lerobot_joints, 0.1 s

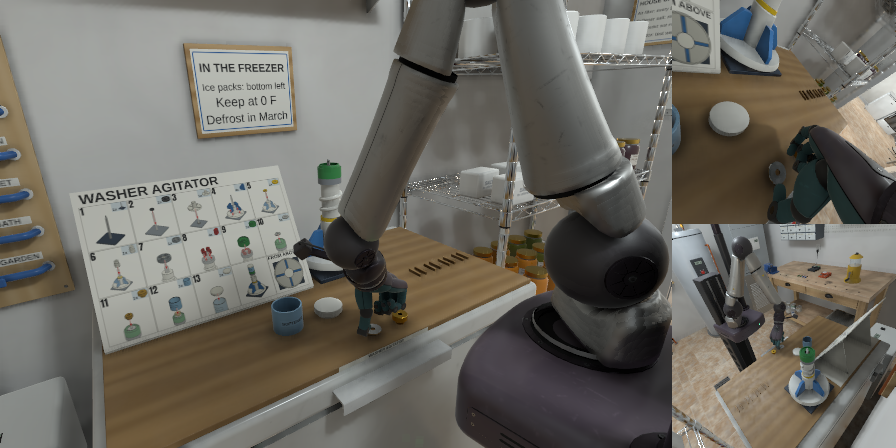R joints -42 27 -12 130 -49 43 142, 370 49 33, 0 0 -100, 34 -94 0, 27, tips 16 18 106, 16 76 107, 6 44 74, -10 40 66, -21 39 60. Torso joints 681. Base. Camera -32 487 432, 71 -63 -33, -67 -74 -4
{"j1.pos": -41.6, "j2.pos": 27.0, "j3.pos": -12.4, "j4.pos": 129.7, "j5.pos": -48.8, "j6.pos": 42.9, "j7.pos": 142.3, "grip.pos": 28, "thumb_x.pos": 15.8, "thumb_y.pos": 17.7, "thumb_z.pos": 106.4, "index_x.pos": 16.1, "index_y.pos": 76.2, "index_z.pos": 107.3, "middle_x.pos": 6.1, "middle_y.pos": 43.6, "middle_z.pos": 73.9, "ring_x.pos": -9.7, "ring_y.pos": 40.2, "ring_z.pos": 66.0, "little_x.pos": -21.4, "little_y.pos": 38.8, "little_z.pos": 59.7, "t1.pos": 681.4, "forward.pos": 0.0, "left.pos": 0.0, "turn_left.pos": 0.0}

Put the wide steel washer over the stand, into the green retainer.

{"j1.pos": -42.1, "j2.pos": 30.1, "j3.pos": -12.9, "j4.pos": 129.5, "j5.pos": -50.2, "j6.pos": 40.3, "j7.pos": 145.1, "grip.pos": 29, "thumb_x.pos": 15.7, "thumb_y.pos": 17.4, "thumb_z.pos": 106.2, "index_x.pos": 15.5, "index_y.pos": 76.7, "index_z.pos": 107.8, "middle_x.pos": 6.1, "middle_y.pos": 44.3, "middle_z.pos": 74.0, "ring_x.pos": -9.7, "ring_y.pos": 40.4, "ring_z.pos": 66.6, "little_x.pos": -21.2, "little_y.pos": 38.8, "little_z.pos": 60.1, "t1.pos": 681.4, "forward.pos": 0.0, "left.pos": 0.0, "turn_left.pos": 0.0}
